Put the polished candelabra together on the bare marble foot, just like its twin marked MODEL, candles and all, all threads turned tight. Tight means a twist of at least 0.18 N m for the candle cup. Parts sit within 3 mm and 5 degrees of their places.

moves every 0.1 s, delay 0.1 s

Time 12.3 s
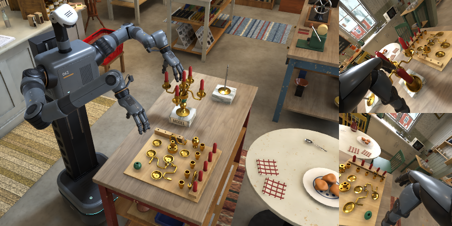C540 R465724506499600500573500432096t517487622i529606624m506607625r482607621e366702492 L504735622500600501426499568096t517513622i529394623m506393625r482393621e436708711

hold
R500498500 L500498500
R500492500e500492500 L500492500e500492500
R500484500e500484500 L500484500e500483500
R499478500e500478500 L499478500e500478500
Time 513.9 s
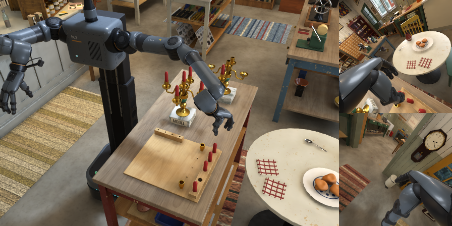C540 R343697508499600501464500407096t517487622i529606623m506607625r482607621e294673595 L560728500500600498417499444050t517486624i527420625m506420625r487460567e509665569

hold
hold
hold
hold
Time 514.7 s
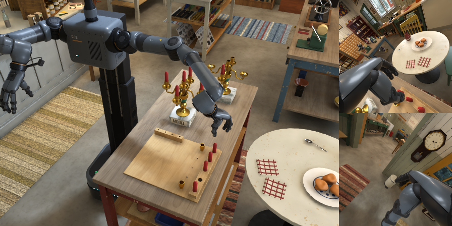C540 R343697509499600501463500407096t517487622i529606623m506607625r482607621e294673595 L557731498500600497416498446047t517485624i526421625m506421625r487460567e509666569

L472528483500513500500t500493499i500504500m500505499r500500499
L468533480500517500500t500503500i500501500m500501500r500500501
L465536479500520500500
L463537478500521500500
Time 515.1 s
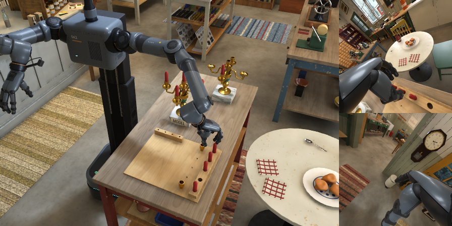C540 R343697508499600501463500407096t517487622i529606623m506607625r482607621e294673595 L545743491500600498407499463037t517479623i526425625m506425624r487460566e508669567

L464538479500521500500
L465538480499520500500
L468536481499519500500
L472534483500517500500
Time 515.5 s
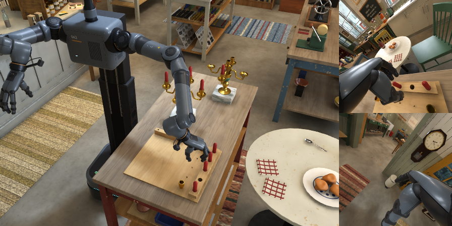C540 R343697508499600501463500407096t517487622i529606623m506607625r482607621e294673595 L529759482499600498400499493041t517482623i526425625m506424624r487460566e505675563

L476532486500515500500
L481528489499512500500
L486524492499508500500
L490520494499505500500
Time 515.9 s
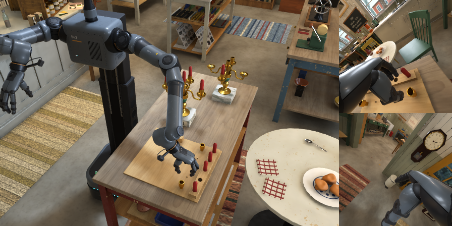C540 R343697508499600501463500407096t517487622i529606623m506607625r482607621e294673595 L519773475499600499401500516041t517482623i526425625m506424624r487460567e501683559

L495515497
L498510499500501500500
L499505500
hold
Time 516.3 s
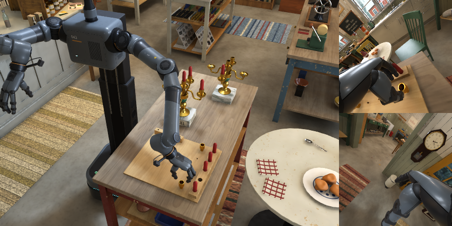C540 R343697508499600501463500407096t517487622i529606623m506607625r482607621e294673595 L516781474499600498402500521041t517482623i526425625m506424624r487460567e499688557

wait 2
L500500500
hold
L499503500
L498508500
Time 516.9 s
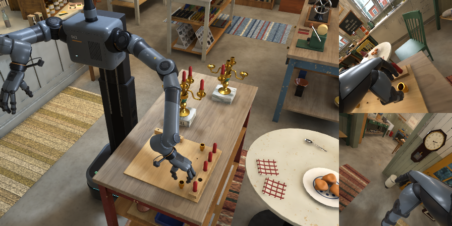C540 R343697508499600501463500407096t517487622i529606623m506607625r482607621e294673595 L516781474499600498402500521041t517482623i526425625m506424624r487460567e499688557

L499513500
L500516500499500500500
L500516500
L501512501
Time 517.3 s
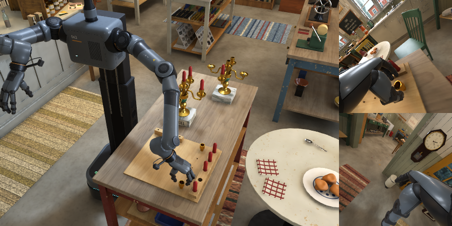C540 R343697508499600501463500407096t517487622i529606623m506607625r482607621e294673595 L515786474499600498402499521041t517482623i526425625m506424624r487460567e497691556

L500507501
hold
hold
hold
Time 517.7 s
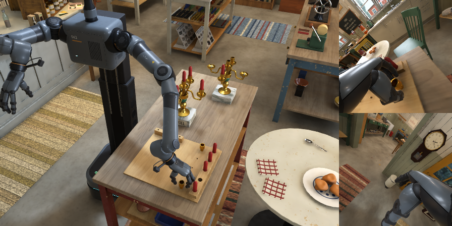C540 R343697508499600501463500407096t517487622i529606623m506607625r482607621e294673595 L515790474499600498402500521041t517482623i526425625m506424624r487460567e496693555

hold
Lt500498500i500503500m500502500
Lt500496500i500505500m500504500
hold
Lt500496500i500505500m500504500
Li500505500m500504500
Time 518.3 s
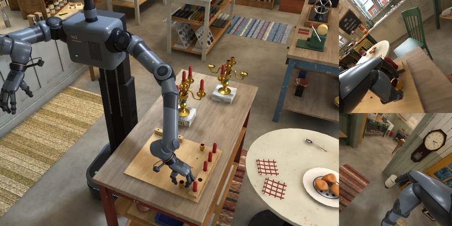C540 R343697508499600501463500407096t517487622i529606623m506607625r482607621e294673595 L515790474499600497402500521034t517479623i526429625m506428624r487460567e496693555

Lt500497500i500505500m500504500
Lt500497500i500505500m500504500
Lt500497500i500505500m500504500
Lt500497500i500505500m500504500
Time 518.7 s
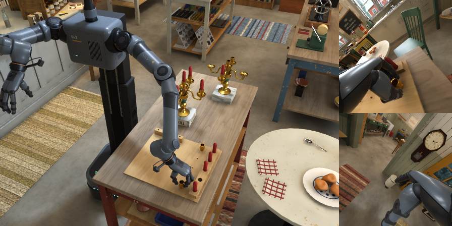C540 R343697508499600501463500407096t517487622i529606623m506607625r482607621e294673595 L515790474499600497402500521025t517476623i525435625m506433624r487460567e496693555

Lt499497500i500505500m500504500
Lt500501501i500500499m500504501
Lt499500500i500502499m500499500
Lt501492499i500504499m500502499r500500499
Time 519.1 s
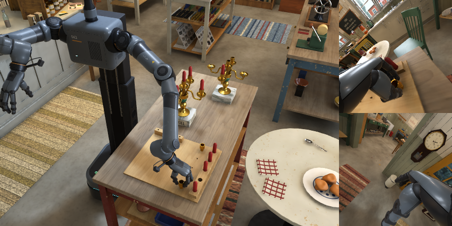C540 R343697508499600501463500407096t517487622i529606623m506607625r482607621e294673595 L515790474499600497402500521022t517475624i525437625m506436625r487460567e496693555

Lt501485496i499507498m500504497r500500497
L499499500m500505498
L500494500i499509498m500506498r500500497
L500486500r500500497
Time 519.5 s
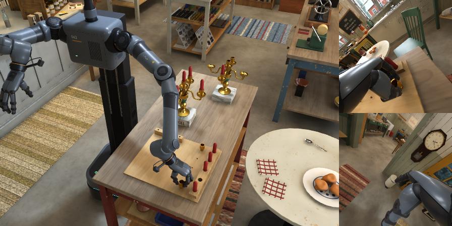C540 R343697508499600501463500407096t517487622i529606623m506607625r482607621e294673595 L515790474499600498402500521019t517472623i525438624m506436624r487460564e496693555

L500475500500498500500t502488497m500507498
L501466501500495500500m500506498r500500497
L502457501500490500500t502485496i499509497m500507497r500500497
L501450501500486500500t502487497i499508497m500506498
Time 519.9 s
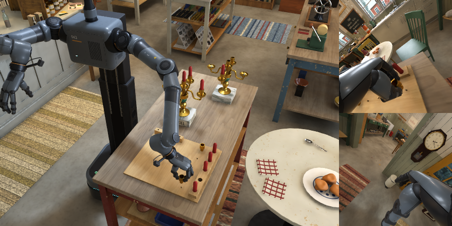C540 R343697508499600501463500407096t517487622i529606623m506607625r482607621e294673595 L516778474499600497401500516019t517473623i525439625m506437624r487460561e499687557

L501446501501484500500t502485496i499509497r500499497
L502444500501483500500t502483495i499510497m500507497
L502444500500483500500t502482495m500508497
L502446501500484500500r500499499
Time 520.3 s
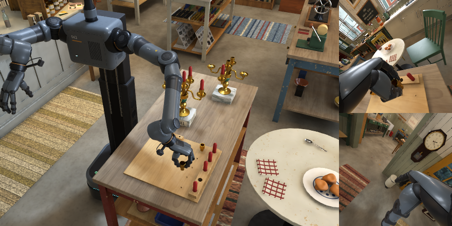C540 R343697508499600501463500407096t517487622i529606623m506607625r482607621e294673595 L516754474500600497400499492018t517473623i525439625m506437624r487459557e501678557

L501451501501485501500r500498499
L502455501501487501500
L501462500501490500500
L501468500500492500500
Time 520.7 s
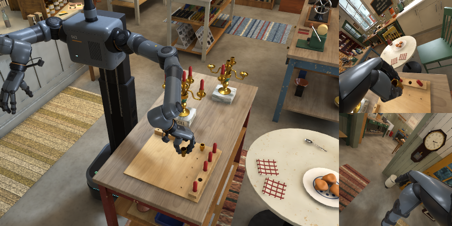C540 R343697508499600501463500407096t517487622i529606623m506607625r482607621e294673595 L517733475499600497404498471018t517473623i525439625m506437624r486457556e500671557

L500475500500495500500
L501481501t502485496i499509497m500506497
L501490501t501488497i499508497m500505498
L500497500500499500500
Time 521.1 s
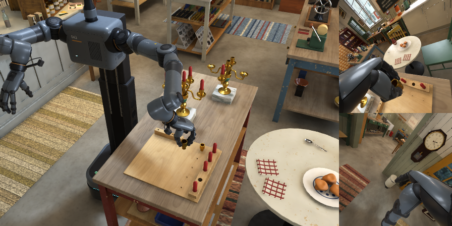C540 R343697508499600501463500407096t517487622i529606623m506607625r482607621e294673595 L517723475499600497406498466018t517473623i525439625m506437624r486457556e499668556

hold
hold
B500500501
L500499501 B498500506
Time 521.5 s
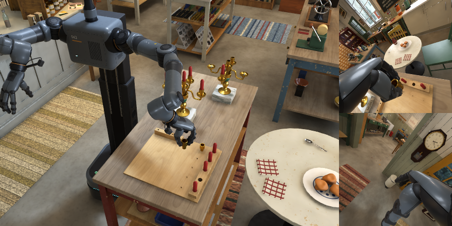C540 R343697508499600501463500407096t517487622i529606623m506607625r482607621e294673595 L517723475499600497406498465019t517473623i525439625m506437624r486457556e499668556

L500499501 B493500515
B488500526
R503498503 L503499503 B483499537
R504498503 L504499504 B479499547
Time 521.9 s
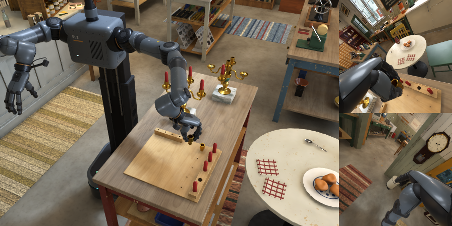C540 R351698508500600501468501405096t517487622i529606623m506607625r482607621e297673594 L527723484500600497408499460019t517473623i525439625m506437624r486457556e503668562

R504498502 B475499555
L502500502 B471498561
L500499502 B468498567
L500498503 B466498571
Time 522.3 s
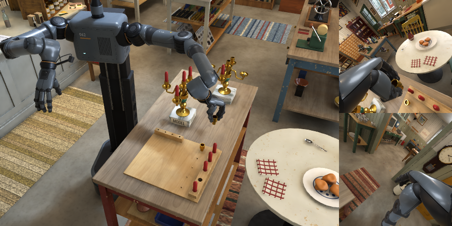C540 R381698512499600501485501401096t517487622i529606623m506607625r482607621e310673587 L558724520500600497417498444019t517473623i525439625m506437624r486457556e519668590

R500499502 B464498574
B463497579
B463497581
B464497578
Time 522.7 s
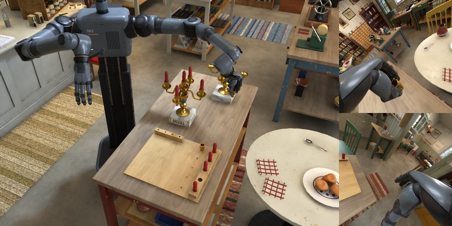C540 R417697526499600500509501400096t517487622i529606623m506607625r482607621e331673582 L587723575501600497432498427019t517473623i525439625m506437624r486457556e533668633

B464497574
B466497570
B468498565
B471498559
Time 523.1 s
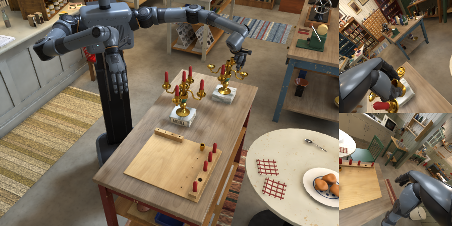C540 R448697547499600500531500405096t517487622i529606623m506607625r482607621e352673582 L603723633501600497450498413019t517473623i525439625m506437624r486457556e537668679

R498500499 B475498553
L499500498 B479499545
L500500497501500500500 B483499535
R498501497 B487499525
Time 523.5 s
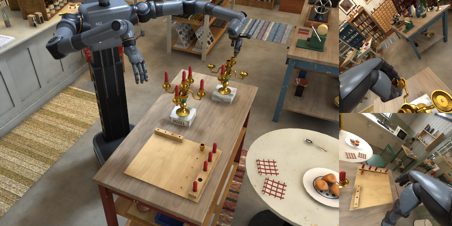C540 R466697566499600500545500411096t517487622i529606623m506607625r482607621e367673585 L606723674501600497464498407019t517473623i525439625m506437624r486457556e533668711

L499499497 B492499516
R498501497 L498500496
L499500496
Lt502487497i499507498
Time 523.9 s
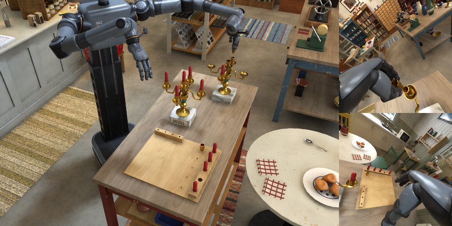C540 R469697571499600500549500413096t517487622i529606623m506607625r482607621e371673587 L605723684502600498468498405019t517473623i525439625m506437624r486457556e531668721

hold
hold
hold
hold
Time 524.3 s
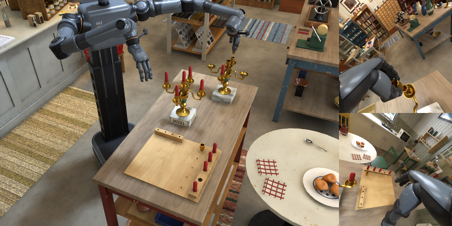C540 R469697570499600500549500413096t517487622i529606623m506607625r482607621e370673587 L605723683502600498468499405019t517473623i525438625m506437624r486457556e531668720

hold
hold
L493501497 B500500500
L484502495
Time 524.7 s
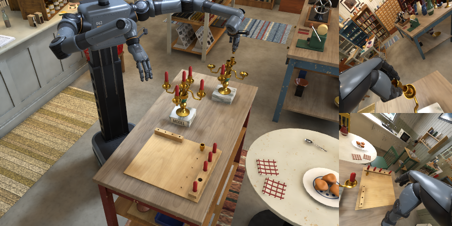C540 R469697570499600500549500413096t517487622i529606623m506607625r482607621e371673587 L605723683502600498468499405019t517473623i525438625m506437624r486457556e531668721

L473503493500499499500
L464505490499498498500t502486497i499508498
L457507486499497498500
L453510484499497499500t502485496i499509497m500507497
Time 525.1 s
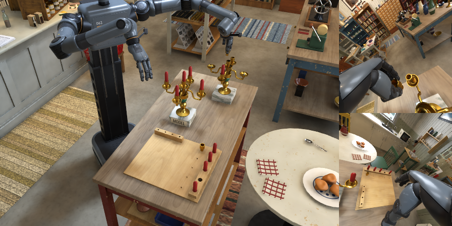C540 R469697570499600500549500413096t517487622i529606623m506607625r482607621e371673587 L592725680504600497470498405019t517473623i525438625m506437624r486457556e530666726

L456512485499498499500t502483495i499510496
L463513488499498499500t502482495m500508497
L472515491i499510497
L480515494500499500500
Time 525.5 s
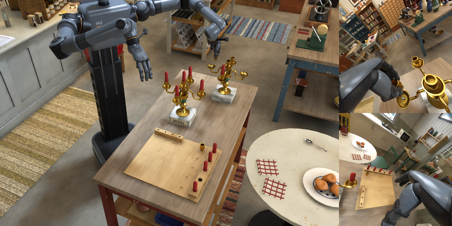C540 R469697570499600500549500413096t517487622i529606623m506607625r482607621e371673587 L574731674507600496473498404018t518472623i525438625m506437624r486457556e529666730

L488513496500499500500t501485496i499509498m500506498
L494511498t501488497i499508498m500505498
hold
L499501500
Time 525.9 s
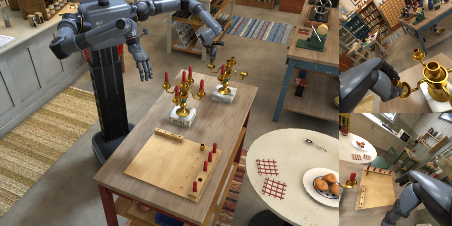C540 R469697570499600500549500413096t517487622i529606623m506607625r482607621e371673587 L570737672507600496474498404018t517473623i525438625m506437624r486457556e529668729

hold
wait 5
L499500499
L499502499500500499500
L499506499
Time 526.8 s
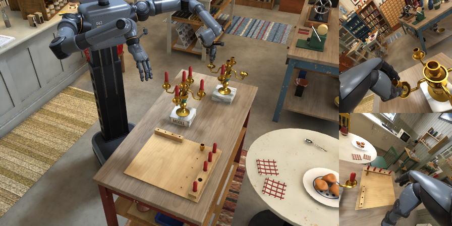C540 R469697570499600500549500413096t517487622i529606623m506607625r482607621e371673587 L570737672507600496474498404019t517473624i525438625m506437624r486457556e529668729

L500508499
L501508500
L500508500
L500506500
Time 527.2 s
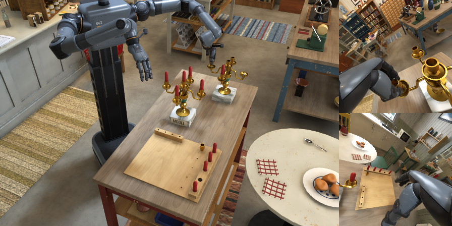C540 R469697570499600500549500413096t517487622i529606623m506607625r482607621e371673587 L570740672507600496474498404019t517473624i525438625m506437624r486457556e530669728

L500503500
hold
hold
hold
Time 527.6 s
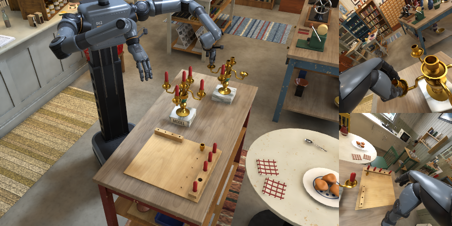C540 R469697570499600500549500413096t517487622i529606623m506607625r482607621e371673587 L570741672507600496474498404019t517473624i525438625m506437624r486457556e530670728

L499500500501516500500t500494499i500504499m500503499
L499499499501534500500t501500500i500501500m500501500
L499499499502544499500t500501500i500499500m500499500
L499499499502550499500t500499500i500501500m500500499
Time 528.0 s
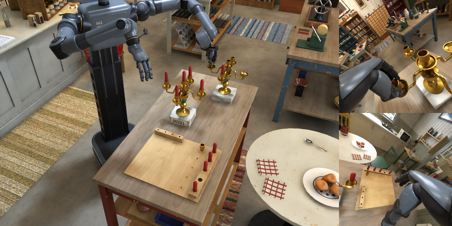C540 R469697570499600500549500413096t517487622i529606623m506607625r482607621e371673587 L570741671506600495443500418020t518474624i525437626m506436625r486457556e529667732

L499500499502552499500i500501500m500501500
L499500499502552499500m500501500
L498500500501550500500
L498499500501548500500i500502499
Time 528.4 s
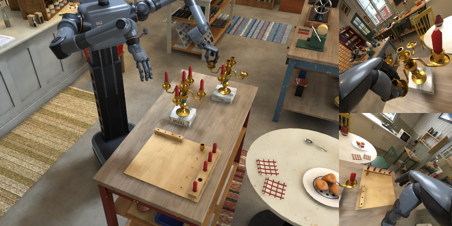C540 R469697570499600500549500413096t517487622i529606623m506607625r482607621e371673587 L569741671505600495402504482021t518474624i525437626m506436625r486457556e522655744

L499499500501544500500t499498499
L498500500501540500500m500502499
L499499500500532500500i500504499
L500499500500523500500
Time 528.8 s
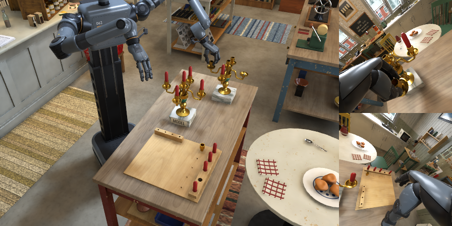C540 R469697570499600500549500413096t517487622i529606623m506607625r482607621e371673587 L569741671504600496411505545021t517473623i525436626m506435625r486457556e514646751

L500499500500512500500i499506498m500502499r500503510
Lt500494499i499506498m500503499r500503509
L499499500t500493499i499506498r500501505
Lt501492499m500503499r500499498
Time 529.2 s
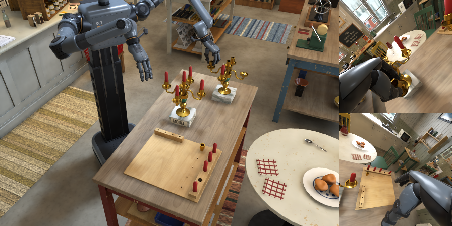C540 R469697570499600500549500413096t517487622i529606623m506607625r482607621e371673587 L569741671504600496419506558020t517473623i525437625m506436624r487460564e512645752

Lt501494499i500505499r500500498
L499499500499499500500t500498500i500502500m500501500r500501501
Lt500501500i500499500m500499500
Lt500502500
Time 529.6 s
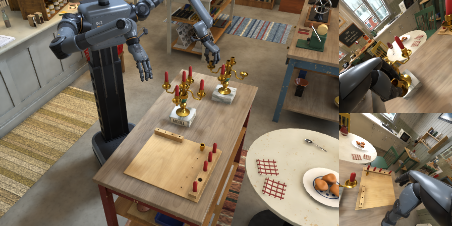C540 R469697570499600500549500413096t517487622i529606623m506607625r482607621e371673587 L569741671504600495418506558021t517473624i525436626m506435625r487460563e512645752

L500499500500498501500t500503500i500498500m500498500
L501499499501487504500t500503500i500498500m500498500
L501499499503475507500t500506500i501493500m500494500r500500501
L502500500503464509500i501492499m500494500r500500502
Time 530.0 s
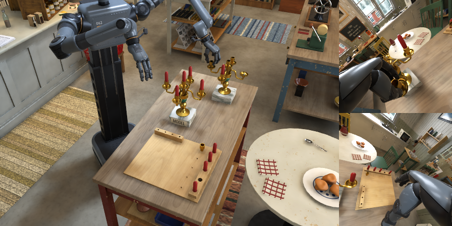C540 R469697570499600500549500413096t517487622i529606623m506607625r482607621e371673587 L569741671500600496411501546026t517476624i525434626m506433625r487460564e513645751

L503500501501456509500t500502500
L503500502500451509500i500498499r500500502
L502499502498448510500
L501499503496446510500
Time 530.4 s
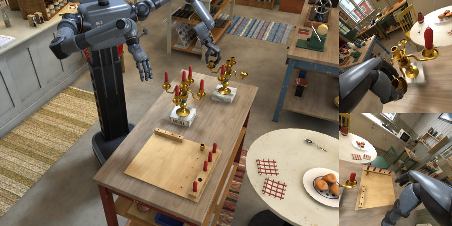C540 R469697570499600500549500413096t517487622i529606623m506607625r482607621e371673587 L569741671487599491403486482035t517479624i526427625m506427625r487460566e519652747

L500500503495446509500
L499501503496446505500e511514485
L498501503497445502500
L498499501498446501500
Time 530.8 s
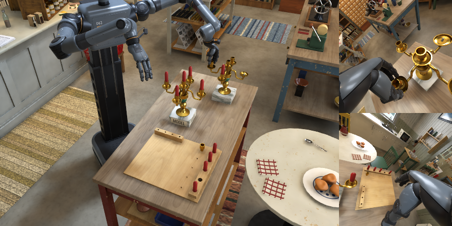C540 R469697570499600500549500413096t517487622i529606623m506607625r482607621e371673587 L570741672491596473449472419035t517479624i526427624m506427625r487460567e524659741

L498501501498446501500
L498500500498446501500
L497500500498446501500
L497500500498446501500
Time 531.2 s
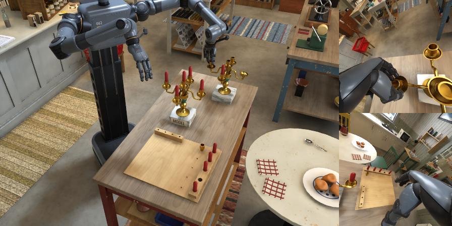C540 R469697570499600500549500413096t517487622i529606623m506607625r482607621e371673587 L569741672513595470526468409035t517479624i526427624m506427625r487460567e527664735

L498500499498447501500
L498500499498447501500
L498500499498446501500
L499500498498446501500
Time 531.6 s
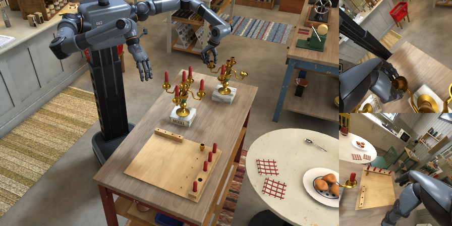C540 R469697570499600500549500413096t517487622i529606623m506607625r482607621e371673587 L569741672530594485584466458035t517479624i526427624m506427625r487460567e528668733

L499500498497446500500
L500500498497446500500
L500499498497446500500
L501499498497447501500
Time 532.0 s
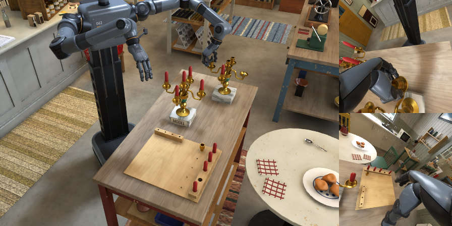C540 R469697570499600500549500413096t517487622i529606623m506607625r482607621e371673587 L569741672531595508588468536035t517479624i526427624m506427625r487460567e527666737

L501499498497447501500
L501500498498446500500
L502500499498446500500
L502499499497447500500
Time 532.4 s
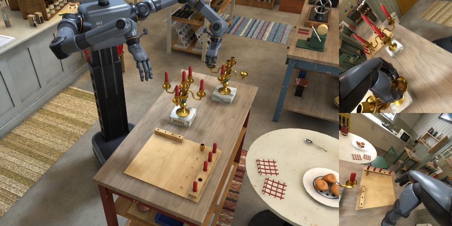C540 R469697570499600500549500413096t517487622i529606623m506607625r482607621e371673587 L569741671515596524534472590035t517479624i526427624m506427625r487460567e523660743

L502499500497450500500
L502500500498457500500
L501500500498466500500
L501500500499481500500
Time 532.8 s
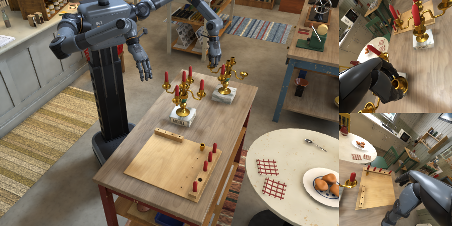C540 R469697570499600500549500413096t517487622i529606623m506607625r482607621e371673587 L570740671496597524468476592035t517479624i526427624m506427625r487460567e519654747

L500500500499494500500
hold
hold
Lt500496500i500502500m500504500
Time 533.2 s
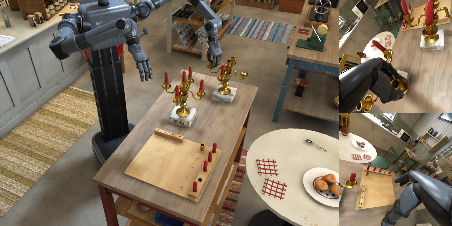C540 R469697570499600500549500413096t517487622i529606623m506607625r482607621e371673587 L570741671493597522458477588035t517479624i526427624m506427625r487460567e519652747

L500499500501501500500t500494500i500504500m500506500
Li500504500
L499500500500503500500t500495500i500504500m500505500
L499500500500513499500t500501500i500504500
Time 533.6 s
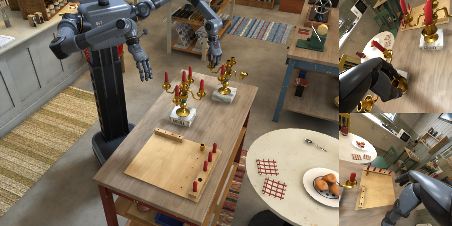C540 R469697570499600500549500413096t517487622i529606623m506607625r482607621e371673587 L570740671494597523460476588026t517474624i526431624m506433625r487460567e519652747

L499500500501526499500i500504500m500501500
L498501500502539500500t500494498i500502499m500504498r500500499
L497501500503548500500t501486496i500504498m500506497r500500497
L497500501502552499500t502481495i500506498m500509497
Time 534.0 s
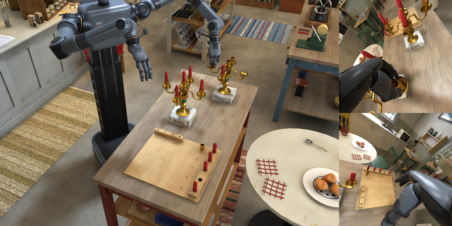C540 R469697570499600500549500413096t517487622i529606623m506607625r482607621e371673587 L570741672506596526502474597022t517473623i525434624m506435624r487460566e520655746

L497500501502554499500m500508497r500500497
L498500502503554500500i499507499m500509497r500500497e511517486
L498500502503554500500m500509496r500500497
L498500502503554499500t500489497i500505499m500508497r500500497
